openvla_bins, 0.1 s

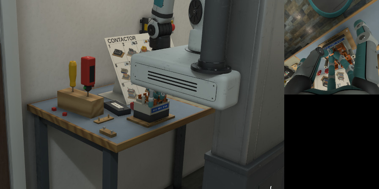R 66 5 1457, 2 94 33, -76 -20 61, 3, tips 0 -7 145, 89 -29 145, 7 9 145, -6 9 144, -88 -29 145. Base. Camera 548, 4 -95 -30

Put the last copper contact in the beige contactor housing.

128 129 128 128 128 128 0 128 128 128 128 128 128 128 128 128 128 128 128 128 128 128 128 128 128
